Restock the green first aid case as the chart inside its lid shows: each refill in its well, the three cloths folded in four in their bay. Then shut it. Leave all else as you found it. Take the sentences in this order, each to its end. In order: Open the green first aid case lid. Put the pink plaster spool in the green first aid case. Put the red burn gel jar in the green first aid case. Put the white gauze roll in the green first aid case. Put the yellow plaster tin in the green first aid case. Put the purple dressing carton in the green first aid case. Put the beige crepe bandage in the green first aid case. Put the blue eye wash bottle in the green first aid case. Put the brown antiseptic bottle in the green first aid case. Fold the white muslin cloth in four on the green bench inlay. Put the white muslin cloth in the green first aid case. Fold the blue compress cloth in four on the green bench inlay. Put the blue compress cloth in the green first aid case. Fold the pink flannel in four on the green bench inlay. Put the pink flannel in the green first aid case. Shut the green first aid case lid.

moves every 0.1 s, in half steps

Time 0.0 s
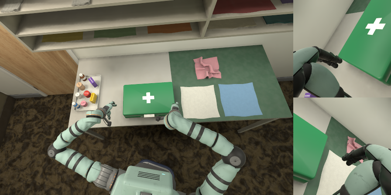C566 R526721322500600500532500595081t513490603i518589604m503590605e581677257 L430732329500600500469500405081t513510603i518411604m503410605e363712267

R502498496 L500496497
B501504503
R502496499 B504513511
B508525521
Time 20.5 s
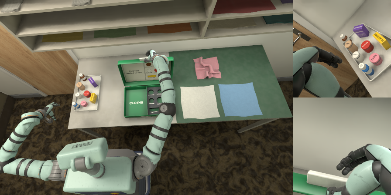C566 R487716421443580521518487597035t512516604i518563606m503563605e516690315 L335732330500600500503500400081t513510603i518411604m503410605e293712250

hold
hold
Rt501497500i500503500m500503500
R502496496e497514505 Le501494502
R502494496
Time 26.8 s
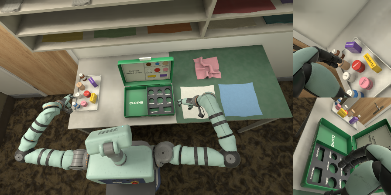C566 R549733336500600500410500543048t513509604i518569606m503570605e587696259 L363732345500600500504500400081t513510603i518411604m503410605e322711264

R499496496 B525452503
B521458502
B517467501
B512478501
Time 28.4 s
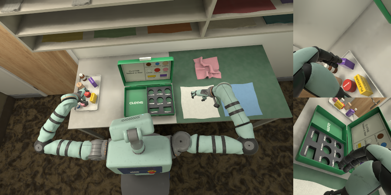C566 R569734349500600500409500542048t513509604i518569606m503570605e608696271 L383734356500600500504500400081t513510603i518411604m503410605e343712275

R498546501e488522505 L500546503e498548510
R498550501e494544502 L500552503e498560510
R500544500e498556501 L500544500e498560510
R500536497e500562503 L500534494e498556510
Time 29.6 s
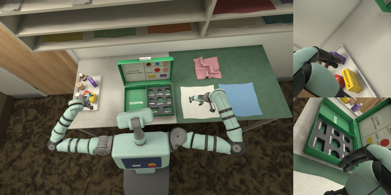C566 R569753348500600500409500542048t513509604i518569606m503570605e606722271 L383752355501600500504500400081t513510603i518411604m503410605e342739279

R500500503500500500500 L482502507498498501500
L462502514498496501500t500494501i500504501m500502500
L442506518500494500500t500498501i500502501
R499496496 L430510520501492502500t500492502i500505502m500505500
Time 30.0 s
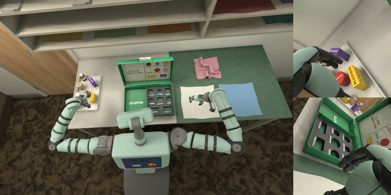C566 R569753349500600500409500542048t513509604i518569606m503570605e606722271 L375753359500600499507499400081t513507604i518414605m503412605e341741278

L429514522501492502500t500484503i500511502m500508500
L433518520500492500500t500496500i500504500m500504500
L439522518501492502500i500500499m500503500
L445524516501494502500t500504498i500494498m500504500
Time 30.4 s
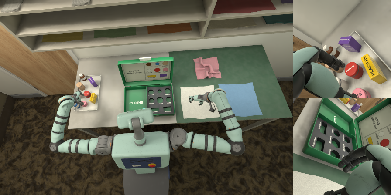C566 R569753348500600500409500542048t513509604i518569606m503570605e606722271 L360757364500600499513499401067t513499605i518422607m504418605e341745278

L454526514501494502500t500501499i500495498
L461528513500494503500t500497500i500498498m500505500
L468530509t500498500i500501499m500501500
L477532507501498502500t500489501i500501500m500503500
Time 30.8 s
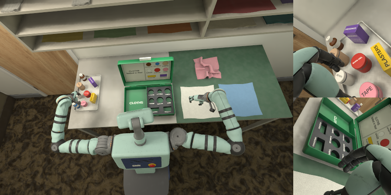C566 R569753348500600500409500542048t513509604i518569606m503570605e606722271 L351764367500600499516499401065t513499605i517421606m504422605e341749277

L487536503t500498500i500497499
L494538500500498500500t500498500i500500499m500503500
L497546497i500500499
L500554497i500502499
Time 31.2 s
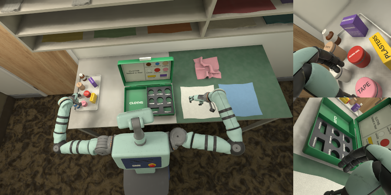C566 R569753348500600500409500542048t513509604i518569606m503570605e606722271 L349774367500600499517499402060t513496605i517421606m504425605e342754276

L502556499i500504500
L502550499
L500540497t500488500i500507501m500505500
L500528497t500501500i500501500m499500500
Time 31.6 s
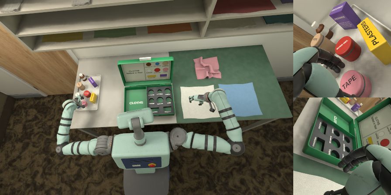C566 R569753348500600500409500542048t513509604i518569606m503570605e606722271 L349785367500600499517499402055t513494605i517426606m504426605e343760274

L500516497t500502500m500499500
L500508497
hold
hold
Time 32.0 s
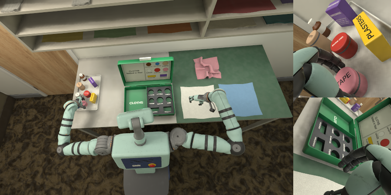C566 R569753348500600500409500542048t513509604i518569606m503570605e606722271 L349788367500600499517499402057t513495605i517425606m504425605e343762274

hold
hold
hold
L500494497
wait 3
Lt500497500i500504500m500505500
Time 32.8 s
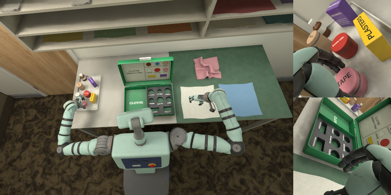C566 R569753348500600500409500542048t513509604i518569606m503570605e606722271 L349788367500600499517499402057t513495605i517425606m504425605e343762274

hold
Li500504500m500505500
Lt500497500i500504500m500505500
Li500504500m500505500
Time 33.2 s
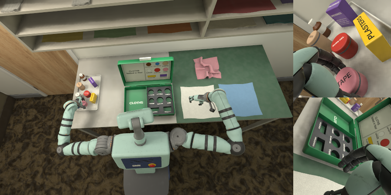C566 R569753348500600500409500542048t513509604i518569606m503570605e606722271 L349788367500600499517499402048t513492605i517431606m504432605e343762274

Lt500497500i500505500m500505500
Lt500497500i500505500m500505500
Lt500497500i500505500m500505500
Lt500501500i500506500m500501500
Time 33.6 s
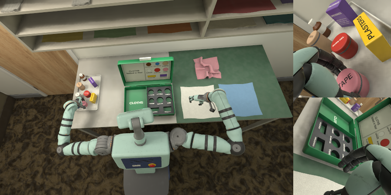C566 R569753348500600500409500542048t513509604i518569606m503570605e606722271 L349788367500600499517499402042t513491605i517436606m504437606e343762274

Li500506500
Lt500496499i500502499m500502499
Lt500488499i500504499m500504499
Lt501483498i500506499m500505499
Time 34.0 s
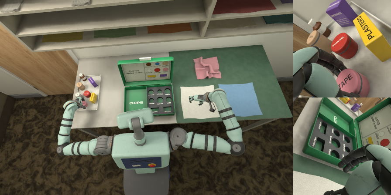C566 R569753348500600500409500542048t513509604i518569606m503570605e606722271 L349788367500600499517499402040t513490605i518437605m504437605e343762274

Lt501486498i500507499
Lt501485498i500510498m500507499
hold
hold
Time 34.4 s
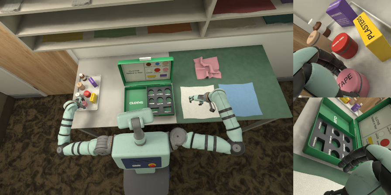C566 R569753348500600500409500542048t513509604i518569606m503570605e606722271 L349788367500600499517499402039t513489604i518438605m503438606e343762274

L502492499
L502484499
L500476497
L500468497
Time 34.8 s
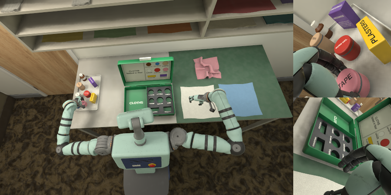C566 R569753348500600500409500542048t513509604i518569606m503570605e606722271 L349785367500600499517499402039t513489605i518438605m503438606e343760274

L502460499
L500454497
L503446495
L506438495
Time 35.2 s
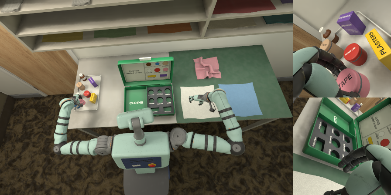C566 R569753348500600500409500542048t513509604i518569606m503570605e606722271 L350774367500600499517499402039t513489605i518438605m503438606e342754275

L508444493
L512456495
L521470497500502500500
L533478498
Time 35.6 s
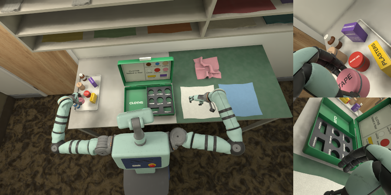C566 R569753348500600500409500542048t513509604i518569606m503570605e606722271 L354766366500600499517499401039t513489605i518438605m503438606e341748276

L548482501500504500500
L564484501500506500500
L578486502502508499500
L588488504502510499500
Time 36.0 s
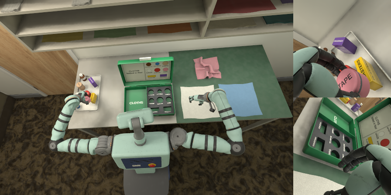C566 R569753348500600500409500542048t513509604i518569606m503570605e606722271 L369763367499600500512500401039t513489605i518438605m503438606e341742279

L595488503500510500500
L602490502500510500500
L606490501500512497500
L606490501500512497500
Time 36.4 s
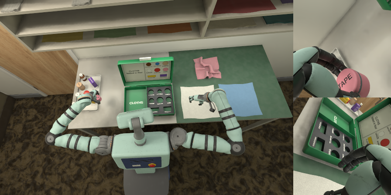C566 R569753348500600500409500542048t513509604i518569606m503570605e606722271 L392761368499600499504499400039t513489605i518438605m503438606e344727287

L605492502502510499500
L602494502502510499500
L596494502500510497500
L591496501500510497500
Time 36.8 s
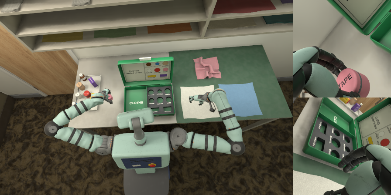C566 R569753348500600500409500542048t513509604i518569606m503570605e606722271 L414761369498600499497499400039t513489605i518438605m503438606e357704296

L591498501500508497500
L592496503500508497500e569450549
L596496502502510499500e561474558
L593498501502510499500e554488559
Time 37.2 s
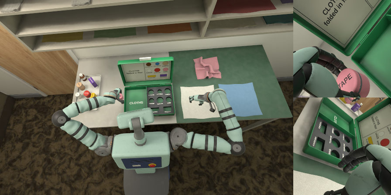C566 R569753348500600500409500542048t513509604i518569606m503570605e606722271 L435761370498600499490499400039t513489605i518438605m503438606e372692307

L558498500e533498538
L518496500
Lt502486498i499510498m501507497
hold
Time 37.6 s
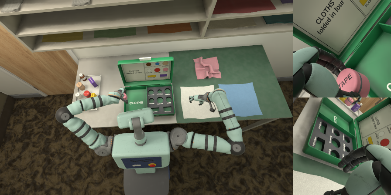C566 R569753348500600500409500542048t513509604i518569606m503570605e606722271 L440761370499600499489499401039t514490605i518438605m504438605e376691311

L499496498500500497500
hold
L513498500500502500500
L538500499500504500500e513518539
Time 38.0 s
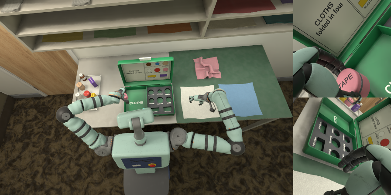C566 R569753348500600500409500542048t513509604i518569606m503570605e606722271 L442761370499600499488499401039t514490605i518438605m504439605e377691312

L554500498500506500500e499566575
L541498499e483590575
L514496501t499485498i499508499m500506499e487564543
Le493524514
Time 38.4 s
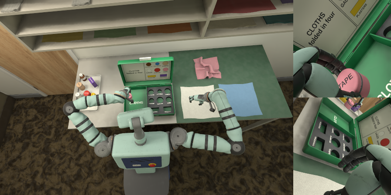C566 R569753349500600500409500542048t513509604i518569606m503570605e606722271 L449761371499600499486499401039t514490604i517438605m504439605e376705325

L499496496502500499500
hold
hold
hold
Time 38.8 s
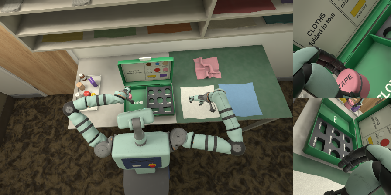C566 R569753348500600500409500542048t513509604i518569606m503570605e606722271 L450761370499600500486499401039t513490604i517438606m504438605e375705325

hold
hold
L496496498
hold
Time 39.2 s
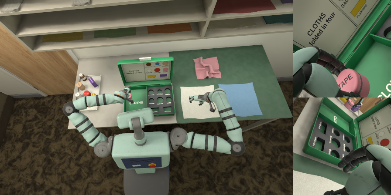C566 R569753348500600500409500542048t513509604i518569606m503570605e606722271 L449761370500600500486499401039t513490604i517438606m504438605e375705325

hold
hold
L481498493
L457500487500498500500
L433498481500496500500
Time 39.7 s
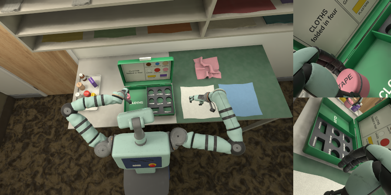C566 R569753349500600500409500542048t513509604i518569606m503570605e606722271 L445762369500600500487500401039t513490604i517438606m504438605e371706322

L417498477500496500500e435524445
L411500476500496500500e432530437
L410500478e439528429
L410500478498496501500e445528423
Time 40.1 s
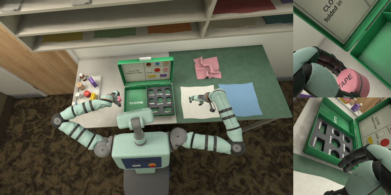C566 R569753348500600500409500542048t513509604i518569606m503570605e606722271 L426762365500600500489500401039t513490604i517438606m504438605e357711307

L411500476498496501500
L411500476500496500500
L411500476501496502500
L411500476500496503500
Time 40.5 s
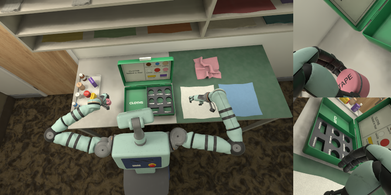C566 R569753348500600500409500542048t513509604i518569606m503570605e606722271 L406762360500600501492501400039t513490604i517438606m504438605e347719288

L414500476498496501500
L432498482500496500500
L451498486
L475498492498498501500
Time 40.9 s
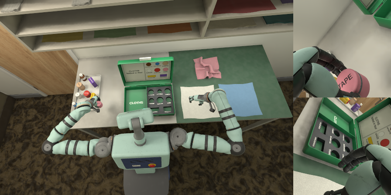C566 R569753348500600500409500542048t513509604i518569606m503570605e606722271 L391763356500600501494501400039t513490604i517438606m504438605e344725273

hold
hold
hold
hold
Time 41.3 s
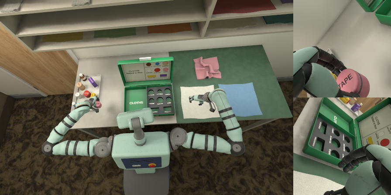C566 R569753348500600500409500542048t513509604i518569606m503570605e606722271 L390763356500600500495500400039t513490604i517438606m504438605e344725273

hold
L500496497
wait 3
Le497514508
Le494528511
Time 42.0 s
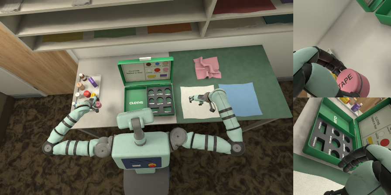C566 R569753348500600500409500542048t513509604i518569606m503570605e606722271 L390763356500600500495500400039t513490604i517438606m504438605e343727274

Le493532514
Le493536516
L500496497e493538516
Le494538518
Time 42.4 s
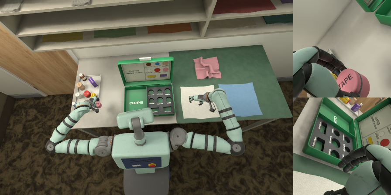C566 R569753348500600500409500542048t513509604i518569606m503570605e606722271 L390763356500600500495500400039t513490604i517438606m504438605e342735276

Le494548524
Le495550528
Le500554531
Le502560533
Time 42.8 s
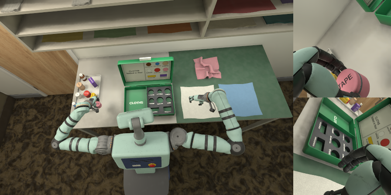C566 R569753349500600500409500542048t513509604i518569606m503570605e606723271 L390763356500600500495500400039t513490604i517438606m504438605e341747282

Le507562539
R500498497 Le512568545
Le514556541
hold
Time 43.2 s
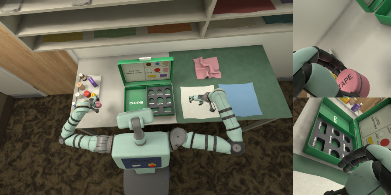C566 R569753349500600500409500542048t513509604i518569606m503570605e606723271 L390763356500600500495500400039t513490604i517438606m504438605e344761291

hold
hold
L517496501500502500500
L538498507e501478528
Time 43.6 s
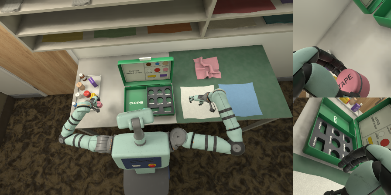C566 R569753348500600500409500542048t513509604i518569606m503570605e606723271 L393763356500600500494500400039t513490604i517438606m504438605e344760292

L559498513500504500500e502462543
L575496517500506500500e504444554
L581496517502506499500e514442565
L582496516502506499500e520458575
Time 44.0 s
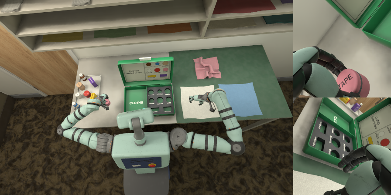C566 R569753348500600500409500542048t513509604i518569606m503570605e606722271 L409763360499600499490499400039t513490604i517438606m504438605e345748303

L582496516500506497500e530480587
L582496516502506496500e543496593
L584496515503508497500e551500593
L584496512502508499500e557500591
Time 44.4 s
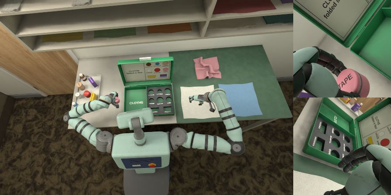C566 R569753349500600500409500542048t513509604i518569606m503570605e606722271 L428763364499600500486500401039t513490604i517438606m504438605e354744323

L584496512500506497500e563500586
L584496512500506497500e568498576
L584496509502506499500e571496571
L583496508502506499500e575496562
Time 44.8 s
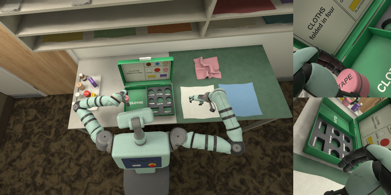C566 R569753348500600500409500542048t513509604i518569606m503570605e606723271 L446763367499600500482500402039t513490604i517438606m504438605e369742341

L582496506500506497500e577500555
L583496505500506497500e577498550
L590498504502506499500e584500546
L596498504502506499500e591500541
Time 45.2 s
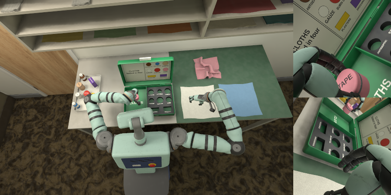C566 R569753349500600500409500542048t513509604i518569606m503570605e606723271 L466763369499600500477500403039t513490604i517438606m504438605e387740352

L600498503500506497500e595504534
L603502504500506497500e601510529
L606502504500506497500e602514520
L607502505500508497500e603518512
